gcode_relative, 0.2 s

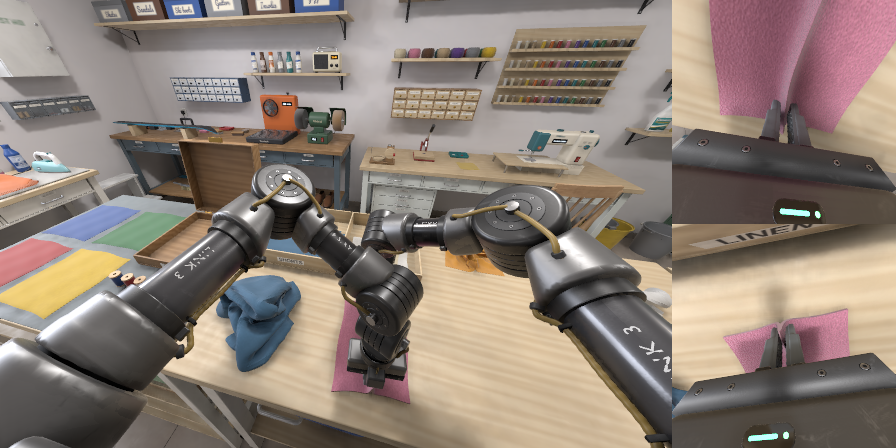R 561 8 876, 0 0 -100, 8 -100 0, 7. L 363 -8 877, 0 0 -100, 7 -100 0, 11. Base. Camera 135 20 1450, 80 19 -57, 23 -97 0

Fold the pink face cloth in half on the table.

T1 G91 G1 X0.0 Y0.0 Z0.0 A0.0 B0.0 C0.0 S7.8
T2 G91 G1 X-0.6 Y-0.6 Z-0.9 A0.0 B0.0 C0.0 S8.1
